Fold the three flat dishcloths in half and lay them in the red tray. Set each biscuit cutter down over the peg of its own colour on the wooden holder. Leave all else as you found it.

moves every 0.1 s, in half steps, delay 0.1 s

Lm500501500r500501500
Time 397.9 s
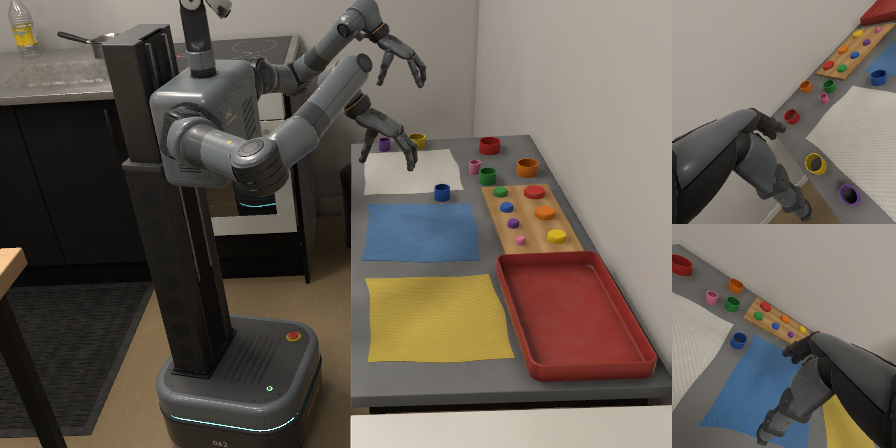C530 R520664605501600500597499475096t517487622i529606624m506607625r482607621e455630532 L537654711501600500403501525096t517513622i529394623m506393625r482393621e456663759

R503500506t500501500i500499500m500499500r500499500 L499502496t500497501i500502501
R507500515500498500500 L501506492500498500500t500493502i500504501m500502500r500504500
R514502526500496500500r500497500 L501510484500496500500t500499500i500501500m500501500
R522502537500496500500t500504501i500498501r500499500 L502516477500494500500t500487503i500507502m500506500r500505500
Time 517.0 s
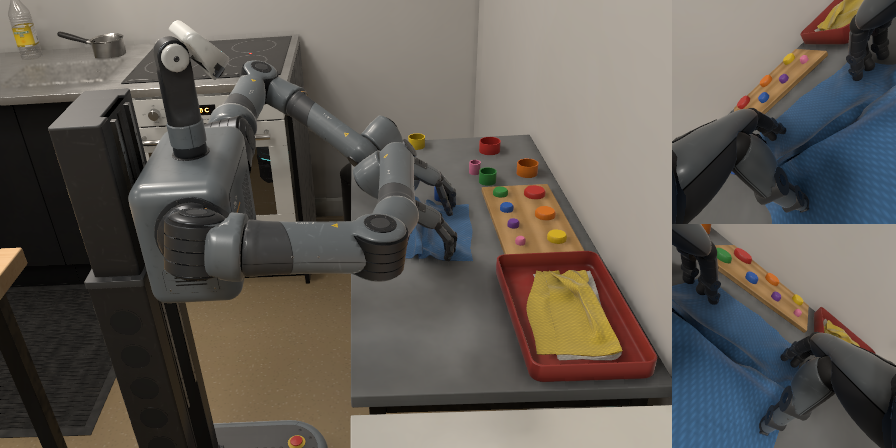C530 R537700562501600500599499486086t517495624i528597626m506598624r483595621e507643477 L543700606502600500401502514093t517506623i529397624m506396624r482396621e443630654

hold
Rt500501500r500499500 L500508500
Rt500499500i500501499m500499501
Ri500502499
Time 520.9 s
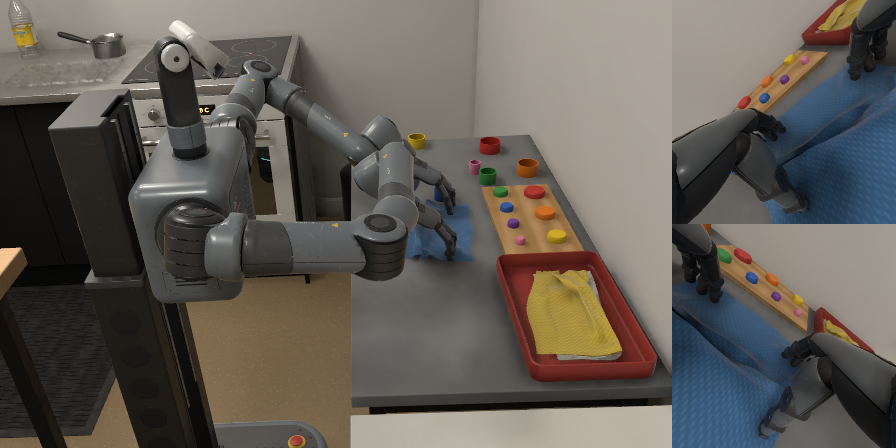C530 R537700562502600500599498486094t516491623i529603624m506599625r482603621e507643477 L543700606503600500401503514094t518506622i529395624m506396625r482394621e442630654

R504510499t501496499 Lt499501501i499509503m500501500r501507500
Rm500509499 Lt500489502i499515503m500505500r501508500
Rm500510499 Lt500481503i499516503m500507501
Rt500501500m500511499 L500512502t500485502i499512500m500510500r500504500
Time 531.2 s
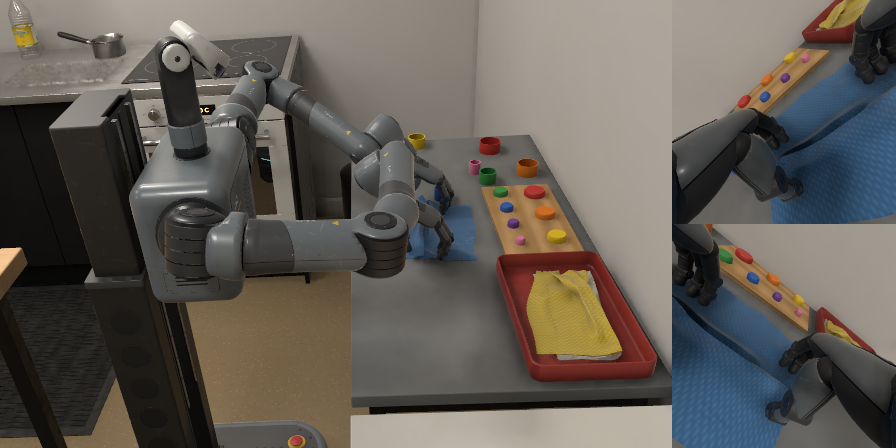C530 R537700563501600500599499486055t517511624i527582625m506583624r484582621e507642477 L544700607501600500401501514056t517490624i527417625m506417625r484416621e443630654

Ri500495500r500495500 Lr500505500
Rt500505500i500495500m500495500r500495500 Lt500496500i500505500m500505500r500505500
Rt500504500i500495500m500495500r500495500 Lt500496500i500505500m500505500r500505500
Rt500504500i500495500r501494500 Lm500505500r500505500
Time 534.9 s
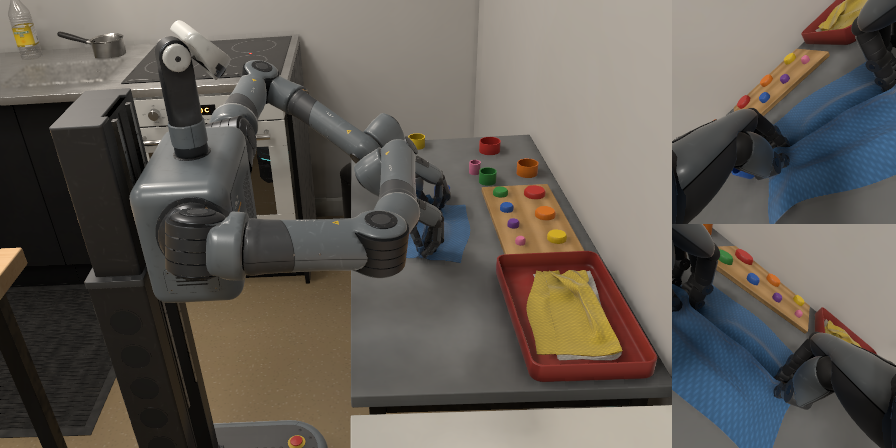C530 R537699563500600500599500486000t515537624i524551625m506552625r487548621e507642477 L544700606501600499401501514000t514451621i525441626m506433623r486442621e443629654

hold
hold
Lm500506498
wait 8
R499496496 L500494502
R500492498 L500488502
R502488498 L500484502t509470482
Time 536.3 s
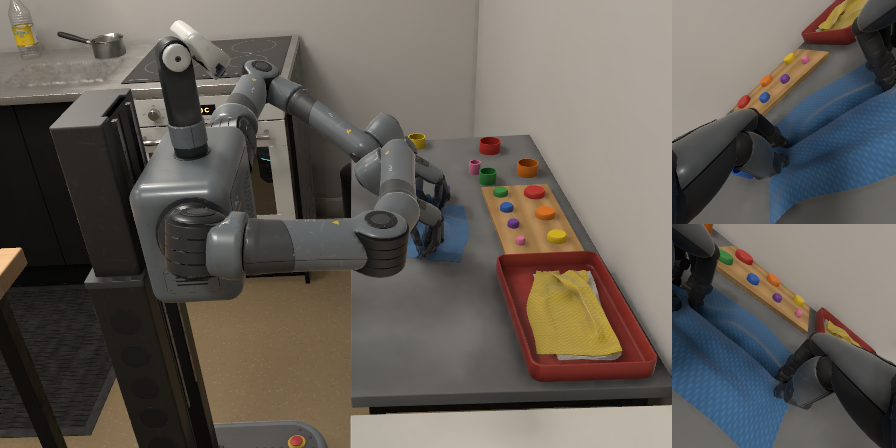C530 R537698563500600500599500486000t515537624i524551625m506552625r487548621e508642477 L544699606501600499401501514000t513451621i525441626m506433623r486442620e443628654

R502484498 L500482502
R502480498 L500480502502502500500
R500478498498502500500 L500476502i498527487
R500476498 L500472500
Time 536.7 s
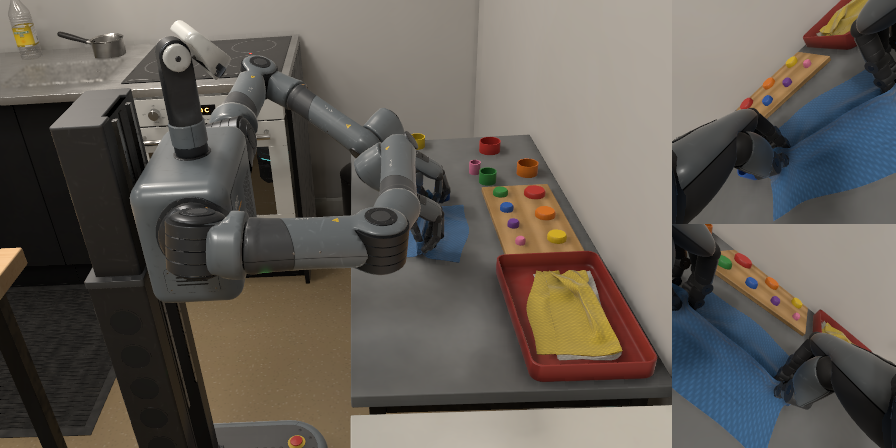C530 R537695563500600500599500486000t515537624i524551625m506552625r487548621e508640477 L544695606501600500401501515000t513451621i525441626m506433623r486442620e442625654

R500472498 L502468500
R502468498 L502466500
R502464498 L500462500
R501460496 L500458500
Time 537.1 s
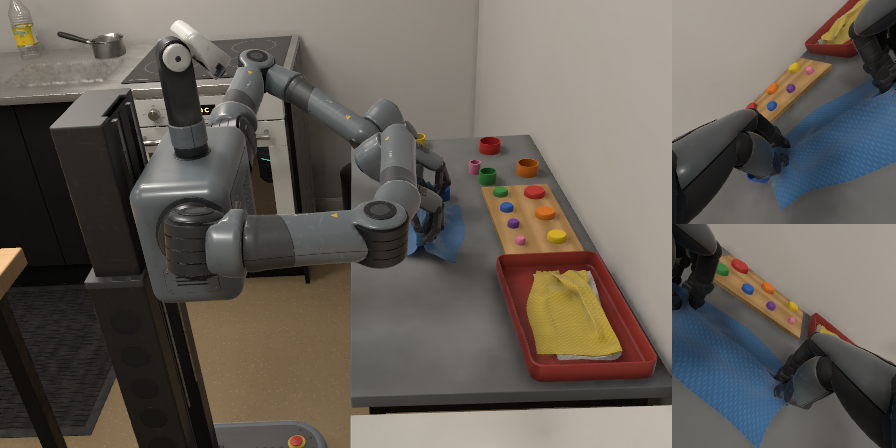C530 R537689563500600500599500485000t515537624i524551625m506552625r487548621e508636477 L544689606501600500401501515000t513451621i524441626m506433623r486442620e441620653

R499458494 L500456498
R501456494 L499452496
R503454493500498500500e501486494 L499452496500498502500
R503454491 L501452494
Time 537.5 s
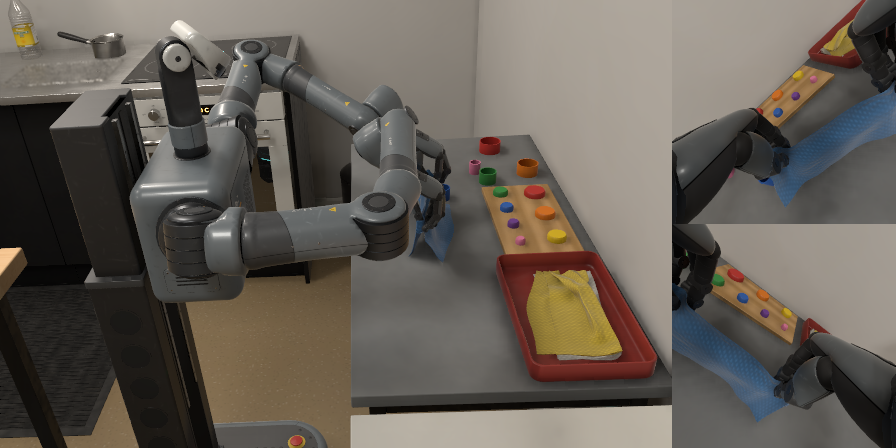C530 R538680562500600500599500485000t515537624i524551625m506552625r487548621e508632476 L544679605501600500401501515000t513451621i524441626m506433623r486442620e440614651

R502458488 L500456490
R503460479500498500500 L501456482500498500500
R505460469 L501458471
R507462454500496500500 L503458457502496500500
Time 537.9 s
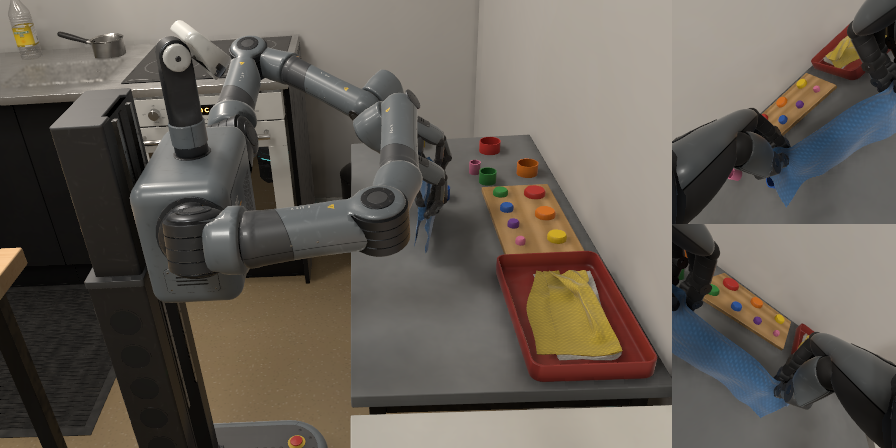C530 R538669558500600500599500487000t515537624i524551625m506552625r487548621e508628472 L544669601500600500401500513000t513451621i524441626m506433623r486442620e441615651

R509464442 L503462445502496500500
R510472436500496502500 L504472437500496500500
R509482432498496502500 L505482432500496500500
R509492432498496500500e489510435 L505490432
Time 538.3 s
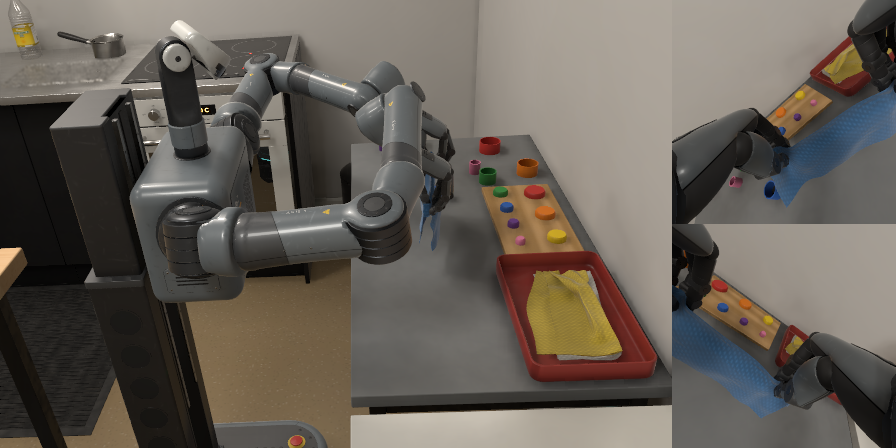C530 R540663547500600500599500489000t515537624i524551625m506552625r487548621e506626459 L544664590500600500401500510000t513451621i524441626m506433623r486442620e453630652

R509498434500496500500e485510434 L505496434500498500500
R510502436e481504436 L506500436500496500500
R510500436500498502500e480506440 L506500436
R510498436498496500500 L506498436500498500500
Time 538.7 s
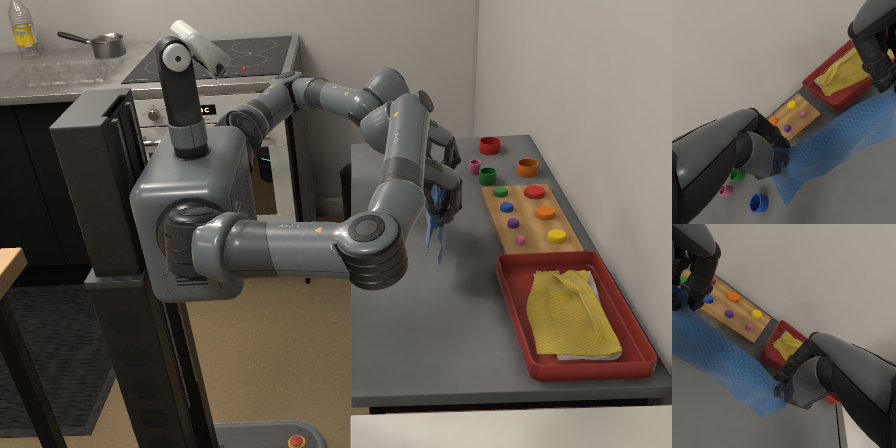C530 R542663533500600500600500492000t515537624i524551625m506552625r487548621e502628445 L545663576500600500400500508000t513451621i524441626m506433623r486442620e468638647

R509500432498496500500 L508500436500498500500
R511502431 L507502434500498500500
R511500431500498502500 L507500434500496500500
R511500431 L509500434
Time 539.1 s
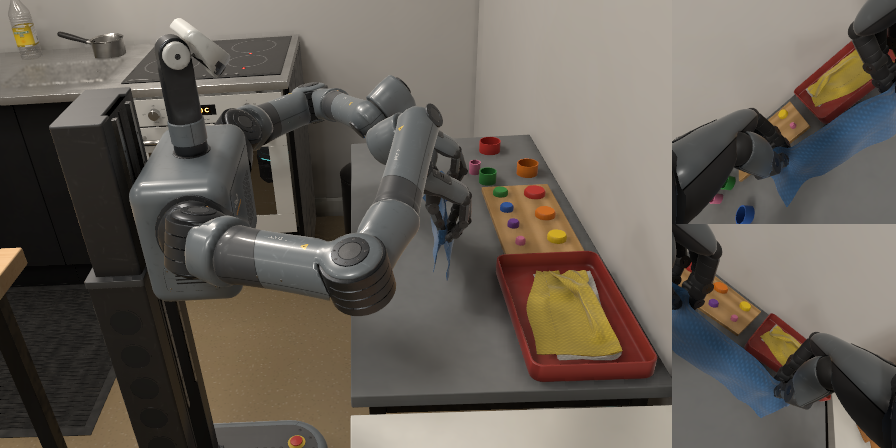C530 R544663518500600500600500494000t515537624i524551625m506552625r487548621e495628432 L546663561500600500400500506000t513451621i524441626m506433623r486442620e481642639

R511500431500498500500 L509500434500498498500
R512500435 L508500438
R511498441500498500500 L509500442
R510498448 L508500450500498500500
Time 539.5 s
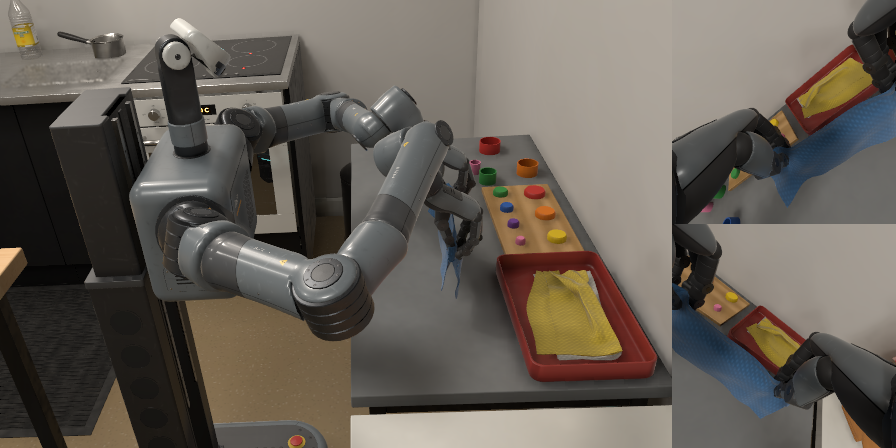C530 R546663502500600500600500495000t515537624i524551625m506552625r487548621e487628422 L548663545500600501400500505000t513451621i524442626m506433623r486442620e492644628

R508500452 L507500456
R508500460 L506500465
R507500468 L505500469
R504500475 L504500477
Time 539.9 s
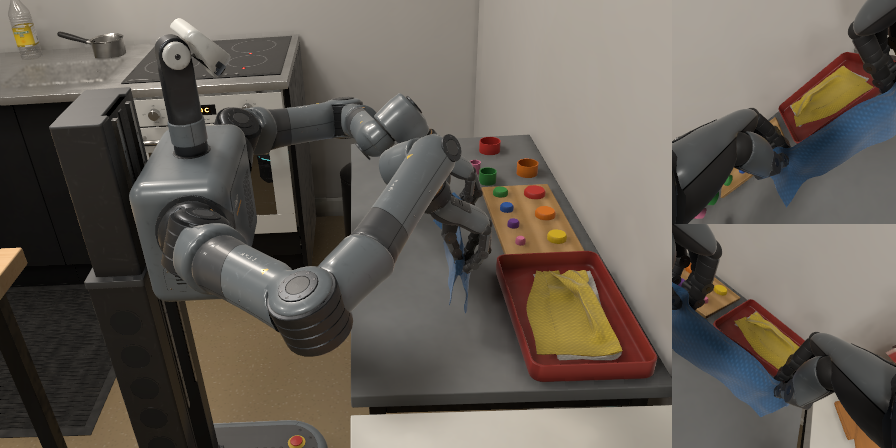C530 R547663494500600500600500496000t515537624i524551625m506552625r487548621e481627416 L549663537500600501400500504000t513451621i524442626m506433623r486442620e497644620

R503500481 L504500485
R503498491500498500500 L503500495t509470482
R502498498 L502500500
hold
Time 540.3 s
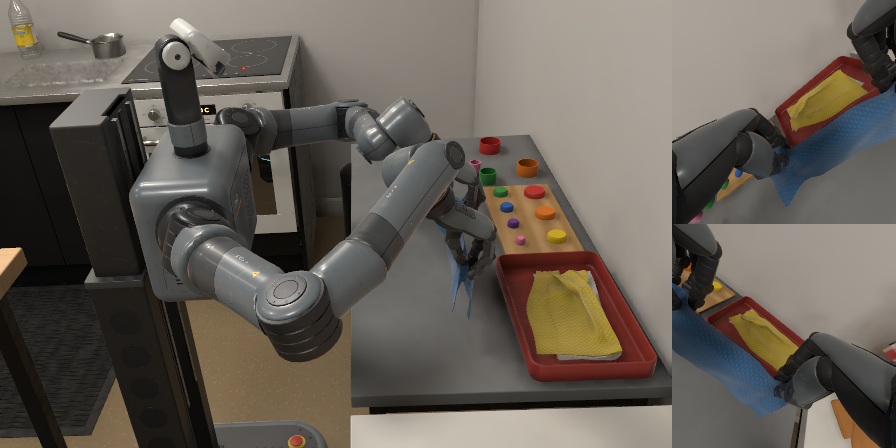C530 R548663491500600500600500496000t515537624i524551625m506552625r487548621e479627415 L549663534500600501400500504000t513451621i524442626m506433623r486442620e498644618

hold
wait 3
R501502496 L502502500
R503504491 L503504495
R504506487 L505506491
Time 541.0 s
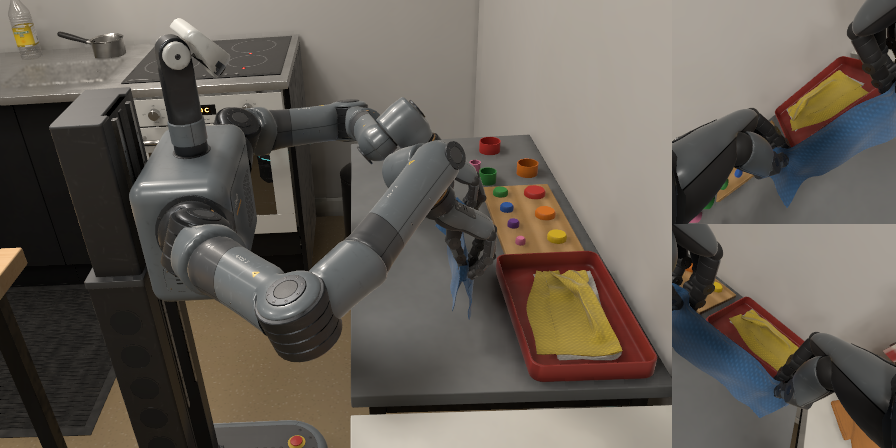C530 R548663491500600500600500496000t515537624i524551625m506552625r487548621e479627414 L550663534500600500400500504000t513451621i524441626m506433623r486442620e499645618

R506508485 L506508487
R509510482 L510510484e508496489
R513512480 L511510482
R514512475 L513512478
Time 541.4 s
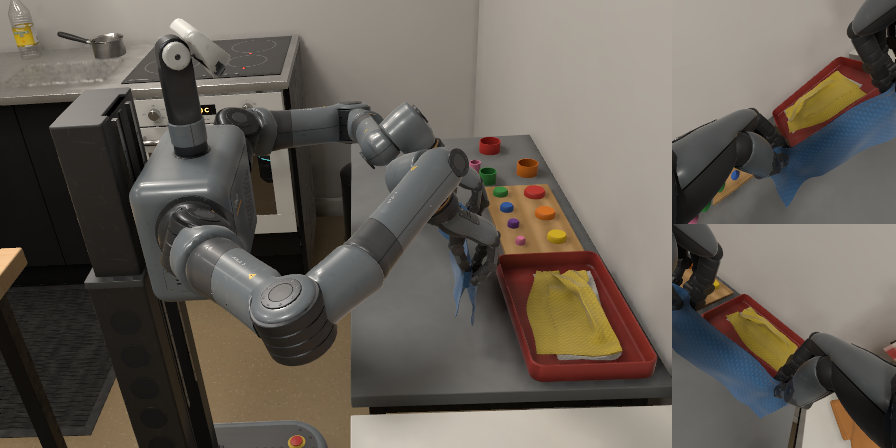C530 R550665487500600500600500496000t515537624i524551625m506552625r487548621e477628413 L551665531500600501400500504000t513451621i524441626m506433623r486442620e500644615

R516514475 L516514477
R518516475 L520518476500498500500
R522518476 L523518478
R525520478 L525518480498500500500
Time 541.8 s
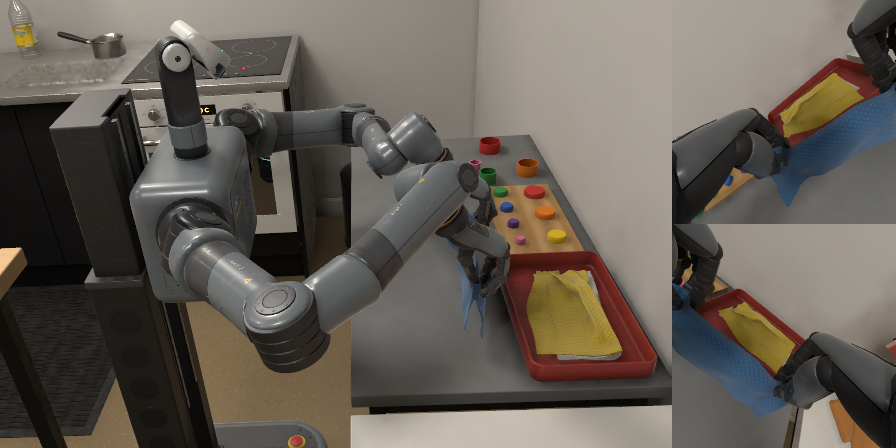C530 R554668482500600500600500496000t515537624i524551625m506552625r487548621e475629412 L555669525500600501400500503000t513451621i524442626m506433623r486442620e503645610

R527520481 L528518483
R528520487 L529518489
R529520491 L529518493
R532520495 L532520497
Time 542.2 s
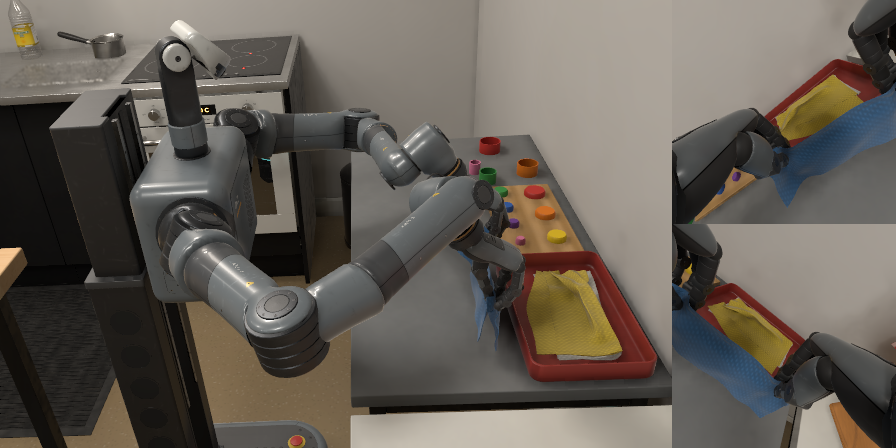C530 R559672479500600500600500496000t515537624i524551625m506552625r487548621e476631412 L560672522500600500400500503000t513451621i524442626m506433623r486442620e504647606

R534518494 L534518496
R536518496 L536518498
R536516496 L538516500
R536516498 L538516500
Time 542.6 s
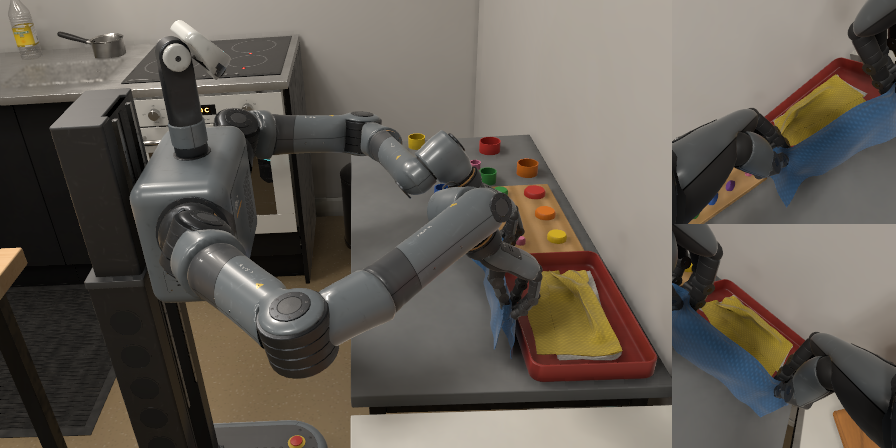C530 R566676477500600500600500496000t515537624i524551625m506552625r487548621e480634415 L568676521500600500400500503000t513451621i524441626m506433623r486442620e505648603

R538514498 L538514500
R538512500 L539512502
R538510500 L537510502e506492487
R536514500 L537514502
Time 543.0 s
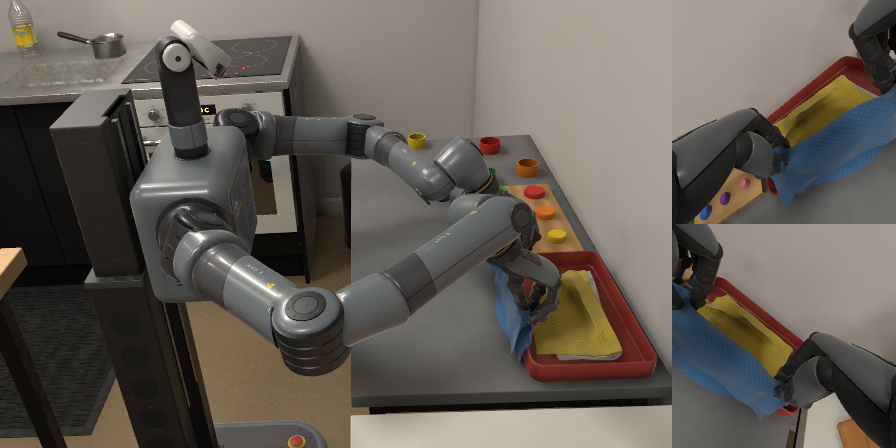C530 R574679477500600500600500496000t515537624i524551625m506552625r487548621e484636419 L576679520500600500400500503000t513451621i524442626m506433623r486442620e506647599

R535518500 L535518502
R534522498 L535520502
R532524499 L533522503
R533522501 L535522502
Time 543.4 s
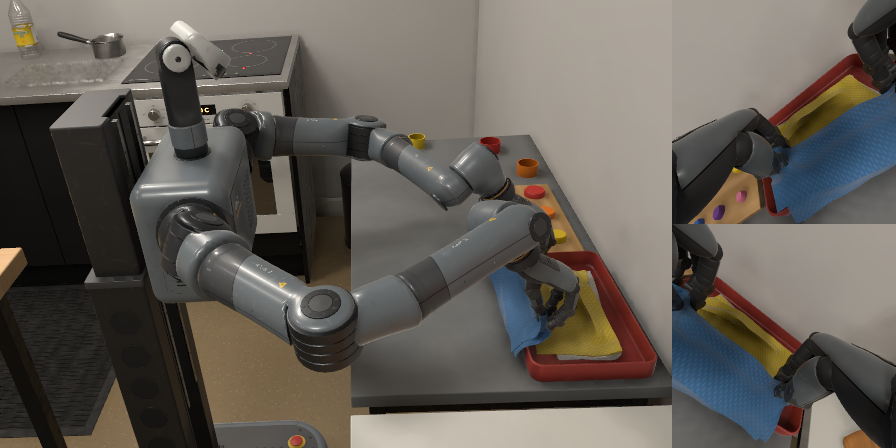C530 R582683477499600500600501496000t515537624i524551625m506552625r487548621e488639422 L584683520500600500400500503000t513451621i524442626m506433623r486442620e507648595

R536518500 L535520502
R536516498 L537516502
R536514500 L537514502
R536514500 L539512502
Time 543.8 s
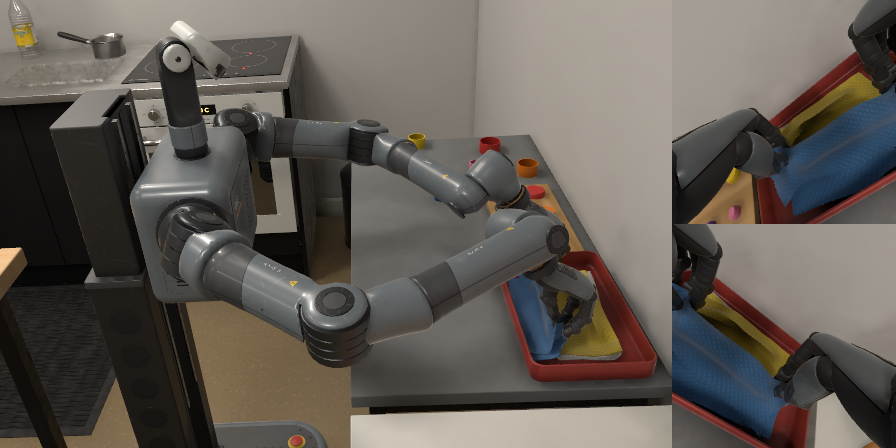C530 R590687477499600500600501496000t515537624i524551625m506552625r487548621e492641427 L592687520500600500400500503000t513450621i524442626m506433623r486442620e507648590

R538512498 L539512502
R538512498 L537510502
R536510500 L537510502
R533510501 L535510502
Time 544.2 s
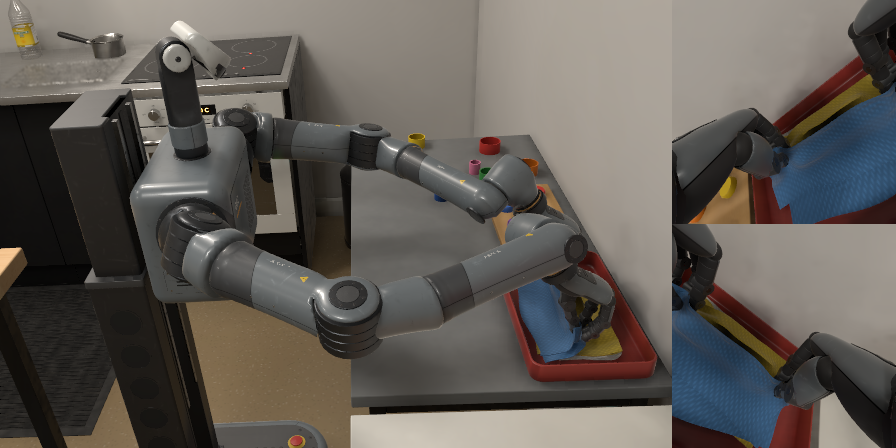C530 R597689476499600500600501496000t515537624i524551625m506552625r487548621e496642433 L599689519500600500400500503000t513450621i524442626m506433623r486442620e508647583

R530510499 L531510503
R526510500 L527510502
R522510500 L525510502
R518510499 L519510503
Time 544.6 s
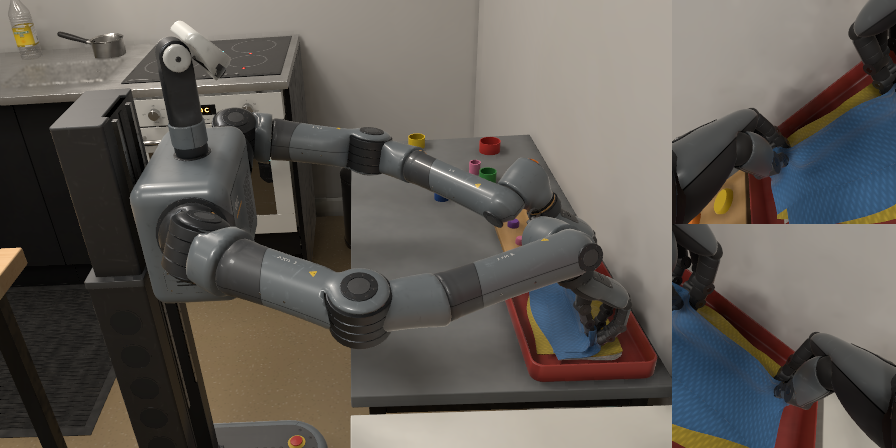C530 R603691476499600500600501496000t515537624i524551625m506552625r487548621e499643439 L605691519500600500400500503000t513450621i524442626m506433623r486442620e508647575

R516508499 L514508502
R512506500 L511506502
R508504499 L509504503
hold
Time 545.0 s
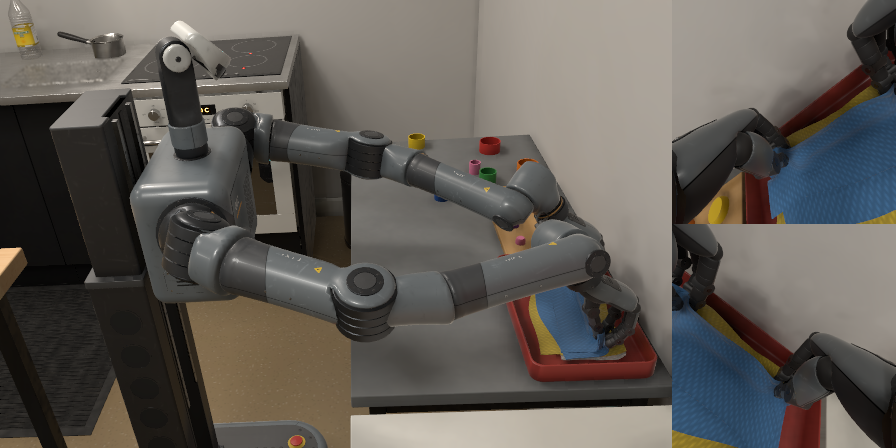C530 R607693476500600500600500496000t515537624i524551625m506552625r487548621e501644442 L608693519500600500400500503000t513450621i524442626m506433623r486442620e508646571

L502500502
hold
hold
Rt507540479i498475487m500487493 Lt509471483
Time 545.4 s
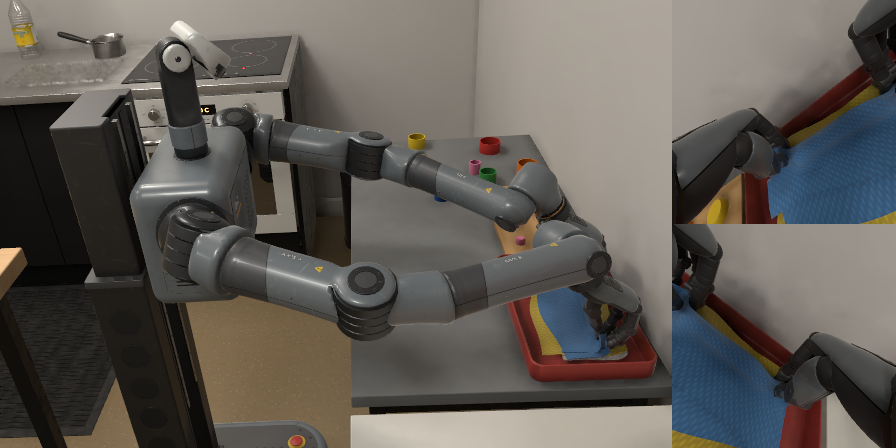C530 R607693476500600500600500496000t515537624i524551625m506552625r487548621e501644442 L608693519500600500400500503000t513450621i524442626m506433623r486442620e507646571

Rt505529487i499485493m500494496r500506500 L500498502t507483490i499518492m500504499r500497501
R498498498502498500500t502506497i500504499m500508499r499513500 L498498502t505506500i500502497m500500501r499492501
Rt501488500i502516501m500515500r498521500 L498498502t504524503i501490499m500497501r499490500
R498498500t501485500i502518499m500514499 L498498500498498500500t504527503i501487499r499490500
R498498502t501482501i502518499m500513500r499511500 L498496498t503525502i501487500m500497501
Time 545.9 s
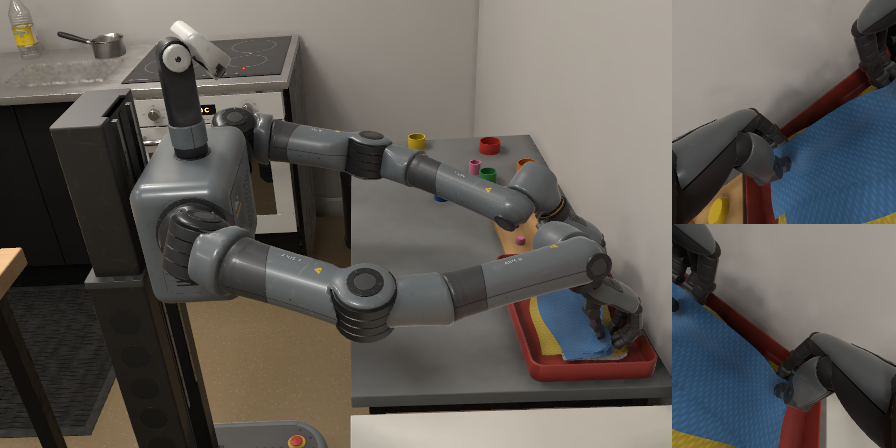C530 R606693476500600500600500497017t516531623i525563625m506564625r486566621e500644441 L608693520500600500400500503018t517468623i525435624m506431624r486433621e508646572

Rt500492500i501508499m500506499 Lt501510501i501494501
R498498500t500498500i500502500m500502500 L498498500t500502500i500499500
R498498500t500501500i500498500 L498498500t499498500
R498498500 L498498500
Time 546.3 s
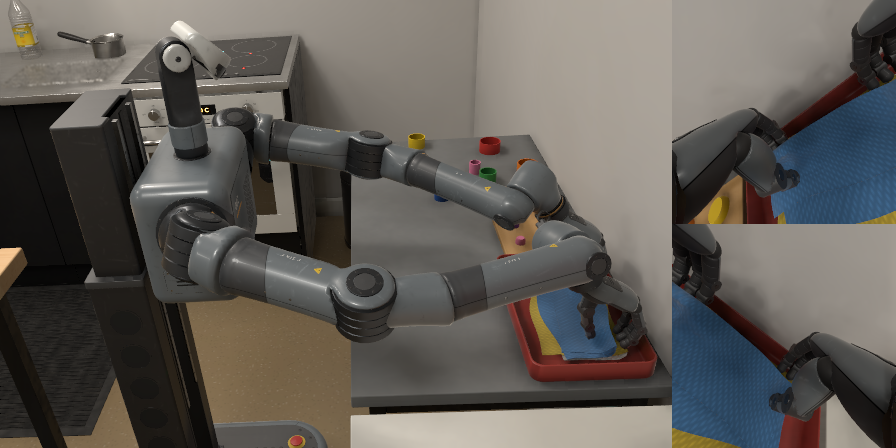C530 R606693476500600501600500497031t517523623i526571624m506570624r485570621e500644441 L608692520500600499400500502031t517477623i526430624m506430625r485430621e508646572

Ri500499500
hold
hold
R500492500 L500492500
R500482502 L500482500
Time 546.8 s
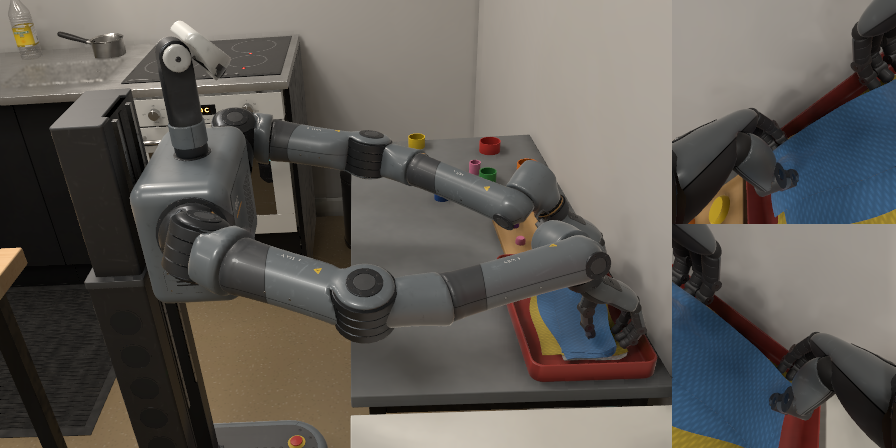C530 R606692476500600501600500497030t517523623i526570625m506570624r485570621e500644441 L608691520500600499400500502031t517477623i526430624m506430625r485430621e508646573

R500468502 L498468500
R498460500498500500500t500498500i500502500m500502500r500502500 L496460499502502500500t500502500i500498500m500498500r500498500
R492454501 L492454499e504474513
R486452502t500497500i500503500m500503500r500503500 L488452500t500503500i500497500m500497500r500497500
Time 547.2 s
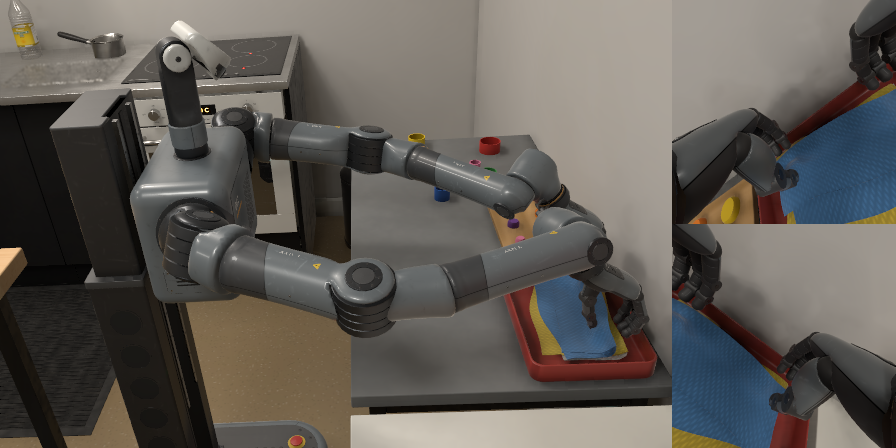C530 R605683476500600500600500497034t517522623i526572625m506571624r485572621e500640440 L607683519500600500400500503034t517478623i526428624m506428625r485428621e508642574

R478454502t500497500i500503500m500503500r500503500 L478454504t500503500i500497500m500497500r500497500
R470458503m500503500 L468460503t500503500m500497500r500497500
R464466504t500497500i500503500m500504500r500504499 L464466504t500503500i500497500m500497500r500497500
R462472504m500502500 L464472506t500503500r500497500
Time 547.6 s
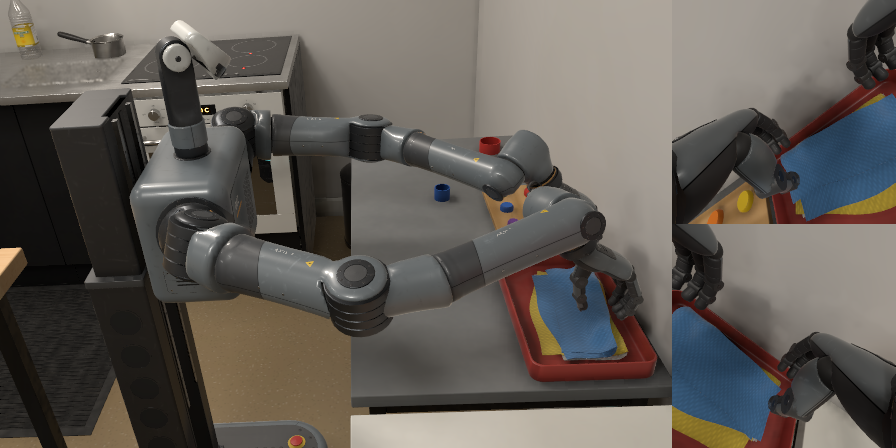C530 R600675477500600500600500497039t517519623i526574625m506575625r485574621e497636435 L601675520501600500400501503040t517481623i526425624m506425625r485425621e509640582

R460478505500500500500t500496500i500503500m500503500r500504500 L460476505t500503500i500497500m500497500r500497500
R456480505r500502500 L456480505
R455484507t500496500i500503500m500503500r500503500 L455486507t500503500i500497500m500497500r500497500
R457488507t500498500 L457488507
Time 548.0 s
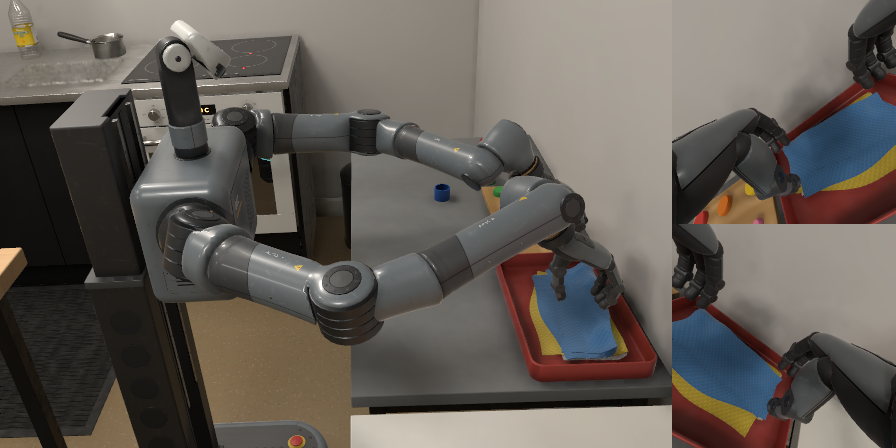C530 R589671479501600500600499497047t517515623i526578625m506578625r485579621e493634428 L591671522501600500400501503046t516485623i526422624m506422625r485421621e508641591

R464494506t500498500i500503500m500502500r500502500 L464494506t500502500i500498500m500498499r500498500
R474498504 L476498504m500499499
R488500502i500501500m500501500 L488500502m500499500
hold
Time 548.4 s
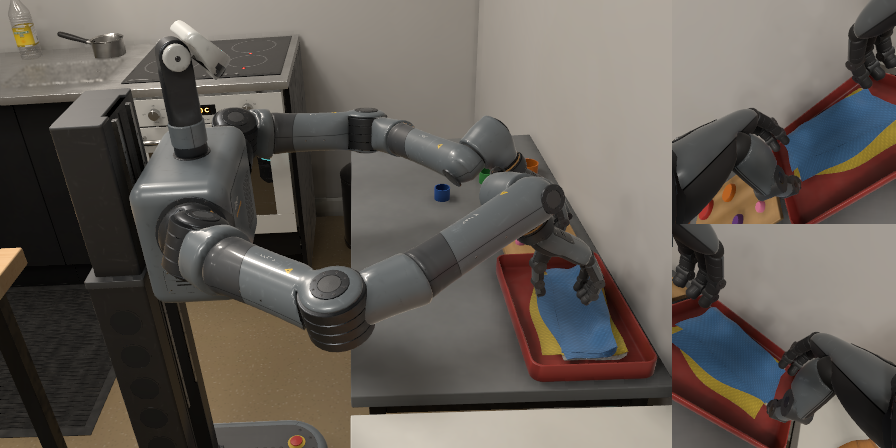C530 R585670479500600500600500497050t517514623i527580625m506580625r484580621e490633425 L586670523501600500400501503049t516486623i527421624m506420624r484420621e507642595

R500500500
L500500500
hold
Lt500504501i500496501m500499500r500501500
Lt500511501i501490502m500492501r501514494
Lt500520500i502480501m500482501r503534477
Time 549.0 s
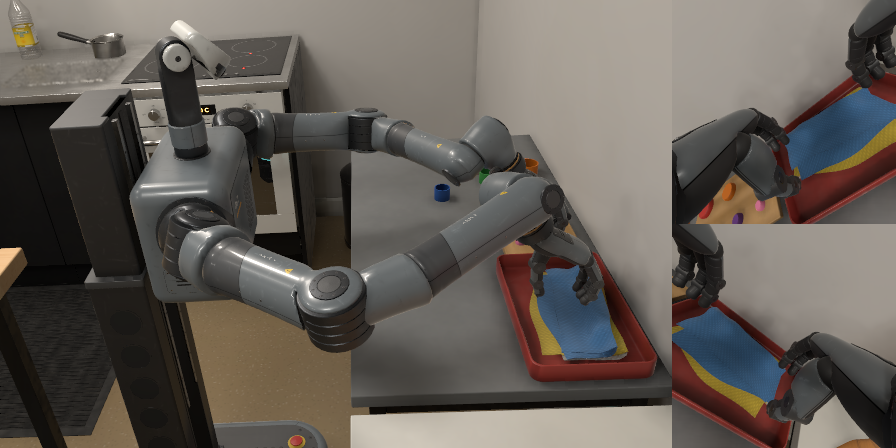C530 R585670479500600500600500497050t516514623i527580625m506580625r484580621e490633425 L586670523500600500400500503056t516490624i527416625m506418625r485423620e507642595

Lt501522498i502480499m500477500r502537458
Lt501517498m500481499r501525456
Li501492498
hold
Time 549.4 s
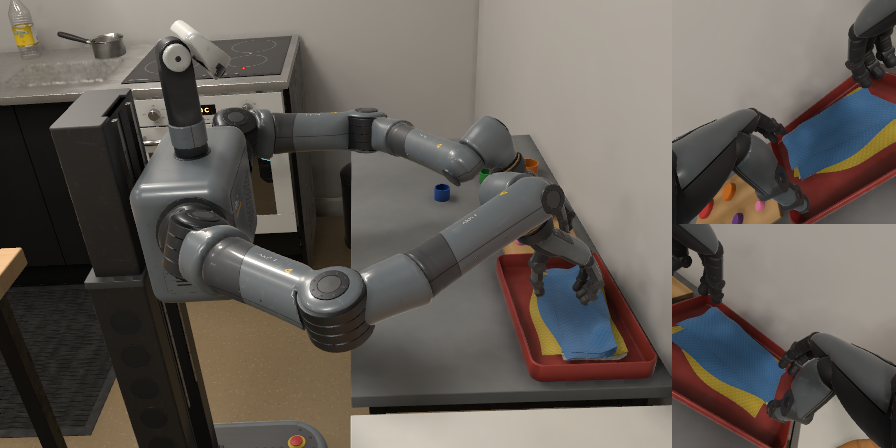C530 R585670479500600500600500497050t516514623i527580625m506580625r484580621e490633425 L586670523500600500400500503096t517511622i529397625m506396625r487460577e507642595

Lr500500494
Lr500499496
R496498501 L495498507i500499500e498496511
R494498499500498500500t500499500i500501500m500501500r500501500 L490498516500498500500t500499500m500501500e495492521
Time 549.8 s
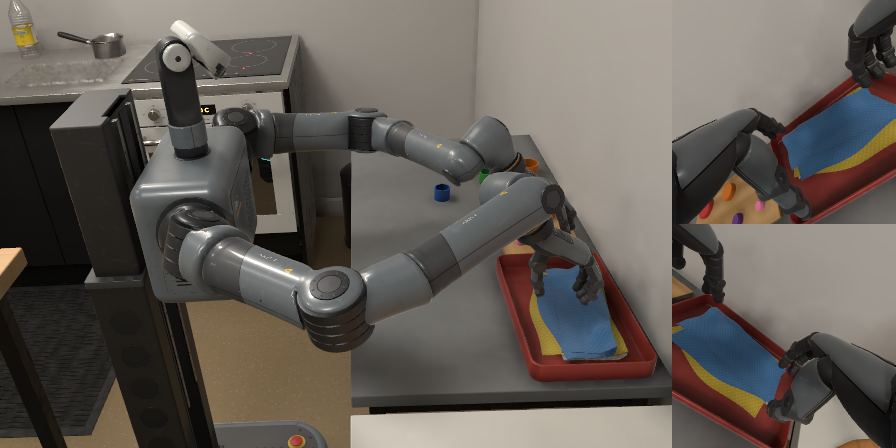C530 R585670479500600500600500497050t516514623i527580625m506580625r484580621e490633425 L586670523500600500400500503096t517512622i529395624m506393625r487460567e507642596

R490498500 L486498527e494498527
R486498500500498500500 L483498533500498500500t500498501i500501501m500502500
R484496501500498500500 L478498540500496500500m500502500
R482496499500498500500t500499500i500501500m500501500r500501500 L473496547500496500500t500497501i500503501m500503500
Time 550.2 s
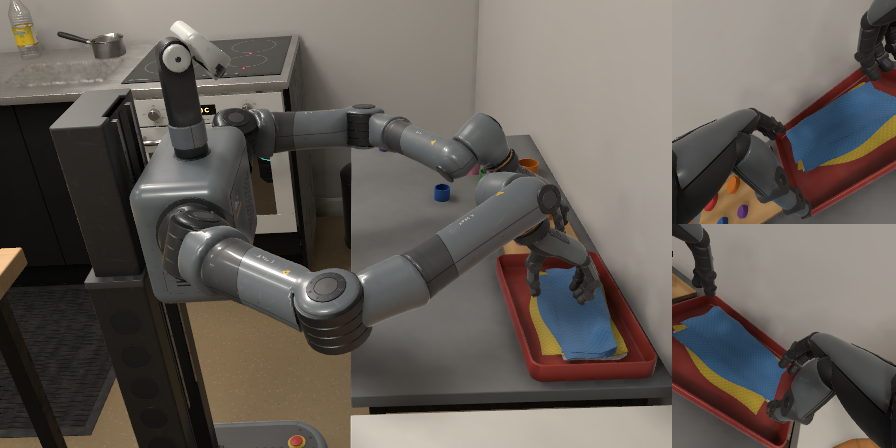C530 R582670479500600500600500498051t516513623i527581625m506581625r484581621e489633423 L583670529500600500400500502096t517511622i529395624m506395625r487460567e505642604

R477496498500496500500 L469496556500494502500m500503500
R474496500t500498500i500502500m500502500r500502500 L468494564500494502500t499496501i500501500
R471496499500496500500i500501500 L463494571500494500500t499495501
R469494499500494500500t500498500i500502500m500502500r500502500 L460496578500494500500t500488503i500503501m500504501r500500498
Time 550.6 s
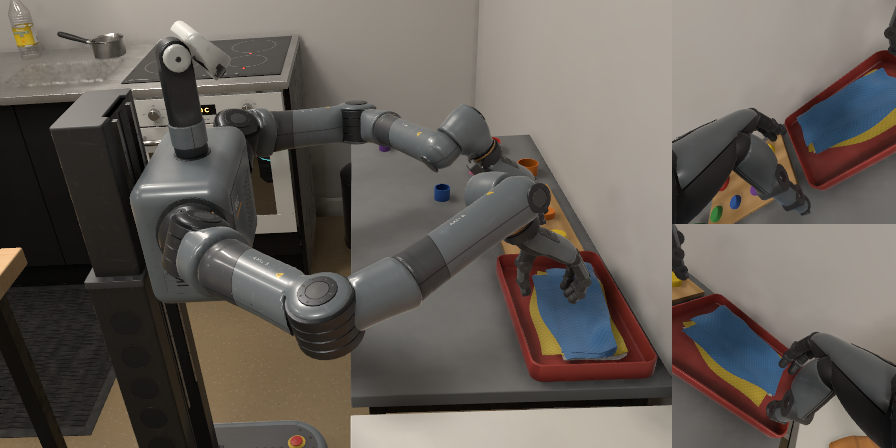C530 R578669479501600500600499501054t516512623i527582625m506582625r484582621e486633420 L577669541500600500400500497092t517508623i528400626m506398625r487460567e500644616

R467492499500494502500i500501500 L459496584500492502500t500497500i500501499m500505500r500500499e453494571
R465492500500494502500t501498500i500502500m500502500r500502500e481500483 L457496586500492502500t500497500i500500499
R465494500m500501500e481504483 L457498586500492502500t500501498i500499498m500504499r500500501
R465496500500496500500t500498500i500502500m500502500r500502500e481500485 L459498586500492502500t500499499i500500498m500505500
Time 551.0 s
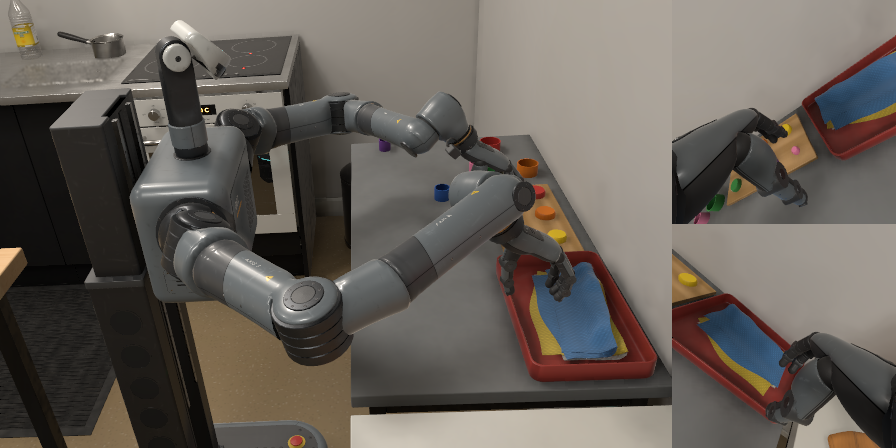C530 R569668479500600500600500505058t517510623i527584625m506584625r484584621e481632416 L567668562500600500400500491081t517501624i528405627m506403625r487460566e489643632

R467494499500494500500m500501500r500501500 L462496587500492500500t500498499i500503498m500505500e433484560
R465494498500494500500t500498500m500502500r500501500 L460500588500494502500t500493501i500499500m500505500r500500499e426480557
R465490500500494500500i500501500m500501500r500501500e479494483 L462496589500492502500t500479500i500506501m500511499r500500497e424470553
R465496498500496502500t500498500i500502500m500502500r500502500 L462502587500492502500t500497500i500503500m500503500r500501500e420464546
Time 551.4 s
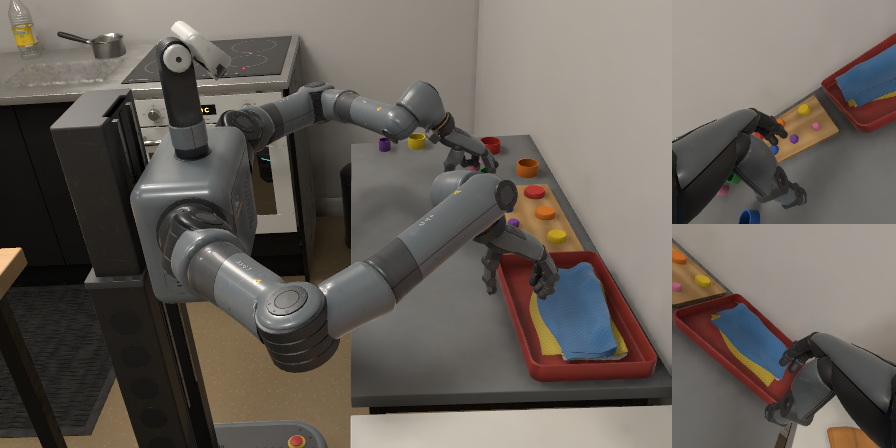C530 R563666479501600500600499509060t517508624i527585625m506585625r484585621e476630413 L560668579500600499401500487074t517497624i528405625m506408624r487460566e473638644

R467496497500496502500 L466500589500492500500i500501499r500500501e417458538
R467494499500494500500t500498500i500502500m500502500r500502500 L466500589500492500500i500500499
R465492500500494500500 L466500591500492500500t500499500i500499500m500501500
R465492500500494500500t500498500i500502500m500502500r500502500 L466500589500492500500t500501500i500503500m500499500
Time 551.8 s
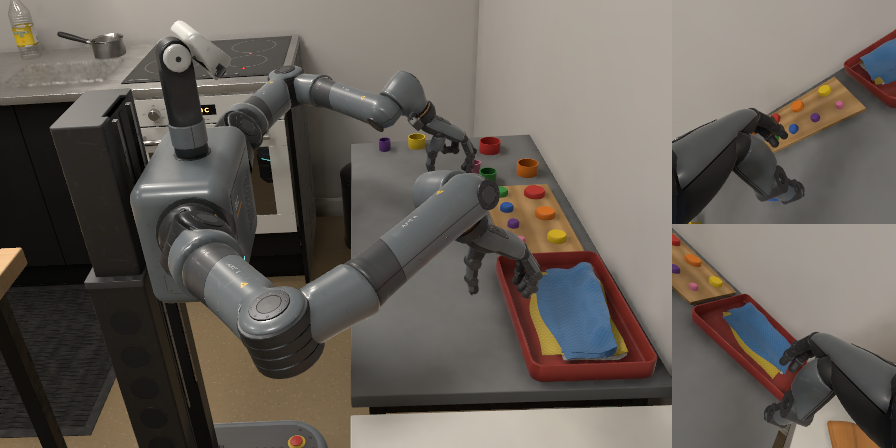C530 R556665479501600500599499513064t517507624i527587625m506587624r484587621e471629410 L553668598500600499402500481069t517495624i528409625m506411624r487460567e454627652

R465494498500494502500i500501500m500501500 L466500589500490502500m500499500
R467494497500496502500t500498500i500502500m500502500r500502500 L468502588500490502500m500499500
R467494497500496500500i500501500m500501500 L468502590500490500500
R467494499500494500500t500498500i500502500m500502500 L469504592500492500500
